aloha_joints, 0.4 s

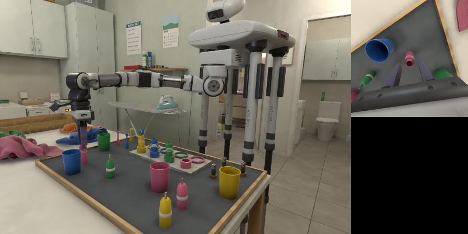R joints 47 95 -95 71 -83 87 -150, 854 -128 102, 0 1 -100, -12 -99 -1, 43. Torso joints 680. Base. Camera 1090 669 333, -65 -74 -17, -75 66 2
[0.824, 1.662, -1.658, 1.235, -1.449, 1.516, -2.622, 0.39, 0.680, 0.000, 0.000, 0.000]

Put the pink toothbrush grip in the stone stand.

[0.821, 1.612, -1.693, 1.231, -1.483, 1.467, -2.624, 0.20, 0.680, 0.000, 0.000, 0.000]
